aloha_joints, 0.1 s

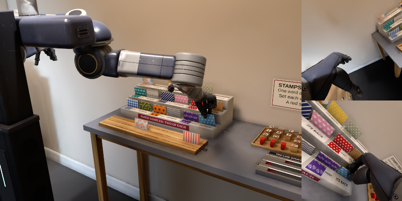R joints 78 84 -115 94 31 -35 62, 528 -429 89, 17 -15 -97, 97 -15 19, 0, tips 15 40 125, 23 54 126, 6 55 125, -10 41 61, -21 40 55. L joints -24 109 70 121 -80 -101 -96, 371 349 320, 0 0 -100, -100 0 0, 96, tips 15 12 123, 21 -106 124, 4 -106 125, -13 -107 122, -28 -104 102. Torso joints 573. Base. Camera -626 -808 589, 82 47 -33, 48 -88 -5
[-0.424, 1.906, 1.230, 2.111, -1.389, -1.771, -1.669, 1.00, 0.015, 0.012, 0.123, 0.021, -0.106, 0.124, 0.004, -0.106, 0.125, -0.013, -0.107, 0.122, -0.028, -0.104, 0.102, 1.359, 1.467, -2.000, 1.647, 0.536, -0.603, 1.082, 0.00, 0.015, 0.040, 0.125, 0.023, 0.054, 0.126, 0.006, 0.055, 0.125, -0.010, 0.041, 0.061, -0.021, 0.040, 0.055, 0.573, 0.000, 0.000, 0.000]

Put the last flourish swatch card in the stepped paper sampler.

[-0.425, 1.906, 1.229, 2.111, -1.389, -1.771, -1.669, 1.00, 0.015, 0.012, 0.123, 0.021, -0.106, 0.124, 0.004, -0.106, 0.125, -0.013, -0.107, 0.122, -0.028, -0.104, 0.102, 1.368, 1.476, -2.016, 1.610, 0.611, -0.513, 1.053, 0.00, 0.015, 0.044, 0.123, 0.023, 0.052, 0.125, 0.006, 0.053, 0.125, -0.010, 0.041, 0.062, -0.021, 0.040, 0.055, 0.573, 0.000, 0.000, 0.000]
